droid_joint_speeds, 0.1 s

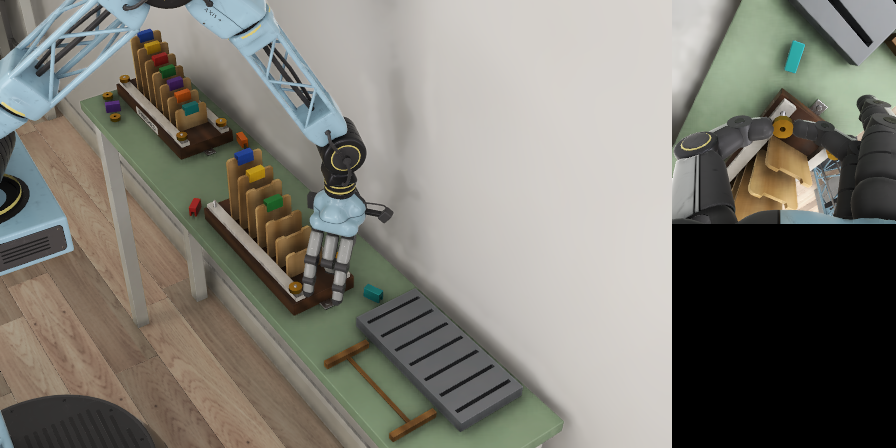R joints 28 43 6 107 -8 30 125, 648 -255 70, 1 0 -100, -78 -62 0, 20, tips 0 -24 157, 30 98 175, 0 19 160, -30 94 176. Torso joints 569. Base. Camera -60 -1420 1284, 40 66 -63, 86 -51 0

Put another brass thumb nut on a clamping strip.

[-0.02, 0.05, -0.02, -0.01, 0.00, -0.04, 0.01, 0.96, 0.000, 0.000, 0.000, 0.000, 0.000, 0.000, 0.000, 0.000, 0.000, 0.000, 0.000, 0.000, 0.000, 0.000, 0.000, 0.00]
